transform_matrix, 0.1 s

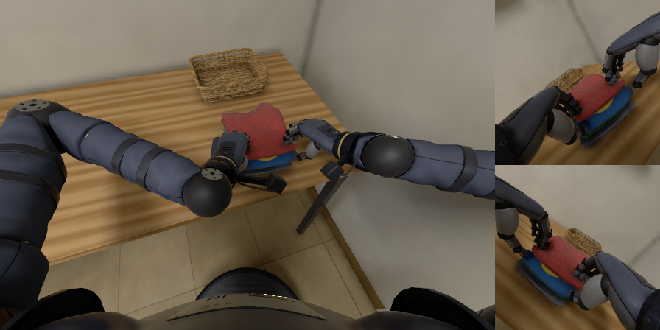R 460 -119 86, 27 32 -91, 81 43 39, 28, tips 15 25 124, 21 68 125, 4 68 125, -12 68 121, -28 70 110. L 430 6 87, 38 -18 -91, -92 4 -39, 26, tips 15 -26 124, 21 -68 125, 4 -67 125, -12 -68 122, -28 -70 109. Base. Head 0 55. Camera 122 0 491, 57 0 -82, 0 -100 0
right matrix: -0.518 0.813 0.266 0.460 0.842 0.432 0.322 -0.119 0.147 0.391 -0.908 0.086; gripper: 0.028; thumb: 0.015 0.025 0.124; index: 0.021 0.068 0.125; middle: 0.004 0.068 0.125; ring: -0.012 0.068 0.121; little: -0.028 0.070 0.110
left matrix: -0.104 -0.919 0.381 0.430 -0.984 0.038 -0.176 0.006 0.147 -0.393 -0.908 0.087; gripper: 0.026; thumb: 0.015 -0.026 0.124; index: 0.021 -0.068 0.125; middle: 0.004 -0.067 0.125; ring: -0.012 -0.068 0.122; little: -0.028 -0.070 0.109
base: 0.000 0.000 0.000
head: -0.002 0.960

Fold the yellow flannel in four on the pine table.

right matrix: -0.519 0.813 0.265 0.455 0.842 0.432 0.323 -0.121 0.148 0.391 -0.909 0.088; gripper: 0.033; thumb: 0.015 0.023 0.124; index: 0.021 0.071 0.125; middle: 0.004 0.071 0.125; ring: -0.012 0.071 0.121; little: -0.028 0.073 0.110
left matrix: -0.104 -0.919 0.381 0.426 -0.984 0.038 -0.176 0.005 0.147 -0.393 -0.908 0.088; gripper: 0.032; thumb: 0.015 -0.023 0.124; index: 0.021 -0.070 0.125; middle: 0.004 -0.071 0.125; ring: -0.012 -0.071 0.122; little: -0.028 -0.073 0.109
head: -0.002 0.957
